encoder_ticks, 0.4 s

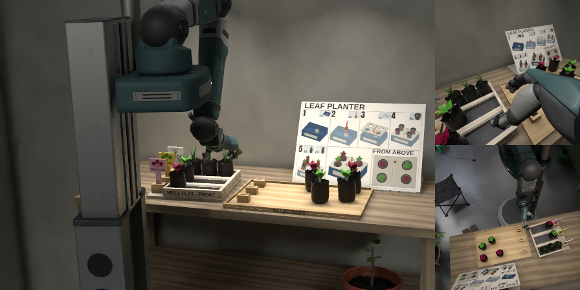R joints -76 75 128 -80 61, 127 420 147, -39 62 -68, 85 52 -1, 72, tips 15 3 125, 21 91 126, 4 90 125. Torso joints 865. Base. Camera 363 -1516 634, -12 97 -22, 99 11 -4
1184,2902,3509,1137,2744,72,15,3,125,21,91,126,4,90,125,865,0,0,2048

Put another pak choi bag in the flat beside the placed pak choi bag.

1340,2902,3501,1143,2740,72,15,2,124,21,91,126,4,90,125,865,0,0,2048
